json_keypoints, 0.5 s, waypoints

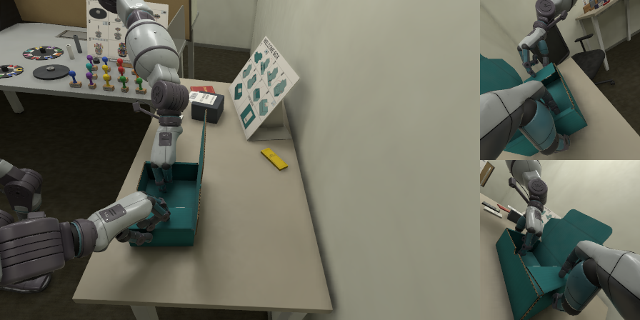R 740 -292 830, 38 26 -89, 64 62 46, 22, tips 20 27 152, 23 85 153, 9 53 86. L 717 -88 772, 1 -3 -100, -9 100 -3, 30, tips 21 -24 153, 22 -94 154, 9 -56 81. Base. Camera 872 -648 1384, 9 74 -67, 99 -2 11
{"right": {"points": [694.0, -323.2, 936.8, 726.5, -304.6, 820.9, 752.8, -278.8, 839.9], "thumb": [19.7, 27.3, 152.1], "index": [22.7, 85.1, 153.0], "middle": [8.9, 53.3, 85.8]}, "left": {"points": [716.2, -83.7, 891.5, 715.1, -62.7, 770.7, 719.6, -112.8, 772.4], "thumb": [21.1, -24.0, 153.2], "index": [21.6, -94.0, 154.1], "middle": [8.6, -55.7, 81.4]}, "base": [0.0, 0.0, 0.000]}

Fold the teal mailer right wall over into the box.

{"right": {"points": [703.4, -325.5, 932.5, 723.7, -303.5, 814.3, 743.1, -269.1, 832.0], "thumb": [20.7, 26.3, 152.1], "index": [23.7, 85.1, 153.0], "middle": [8.9, 53.3, 88.7]}, "left": {"points": [715.7, -84.1, 872.8, 714.4, -66.8, 752.7, 717.6, -102.1, 752.8], "thumb": [22.0, -28.3, 152.3], "index": [22.5, -89.3, 154.2], "middle": [8.6, -55.0, 80.6]}}
